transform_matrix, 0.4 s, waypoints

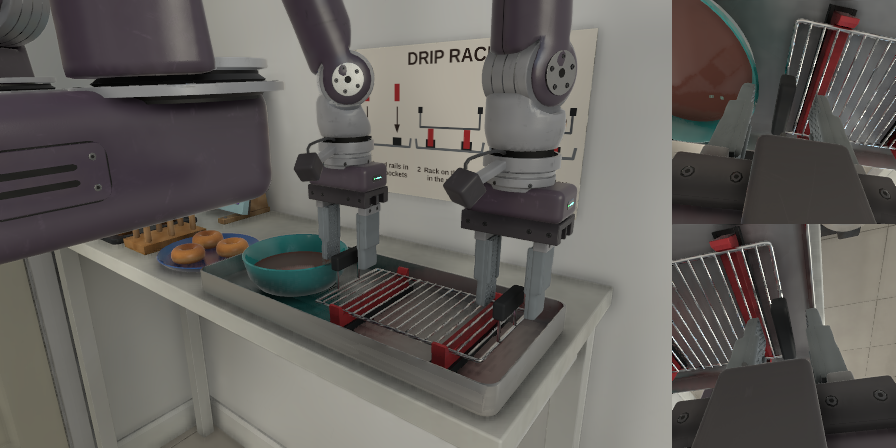R 343 -306 74, -1 0 -100, 0 -100 0, 40. L 344 -86 75, -1 0 -100, 0 -100 0, 52. Base. Camera -111 -473 298, 71 64 -29, 66 -75 -4
right matrix: 1.000 0.002 -0.009 0.343 0.002 -1.000 0.002 -0.306 -0.009 -0.002 -1.000 0.074; gripper: 0.040
left matrix: 1.000 0.002 -0.007 0.344 0.002 -1.000 0.002 -0.086 -0.007 -0.002 -1.000 0.075; gripper: 0.052
base: 0.000 0.000 0.000

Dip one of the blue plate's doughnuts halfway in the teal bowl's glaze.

right matrix: 1.000 0.003 -0.012 0.342 0.003 -1.000 0.004 -0.306 -0.012 -0.004 -1.000 0.075
left matrix: 1.000 0.003 -0.007 0.343 0.003 -1.000 0.002 -0.086 -0.007 -0.002 -1.000 0.075; gripper: 0.071
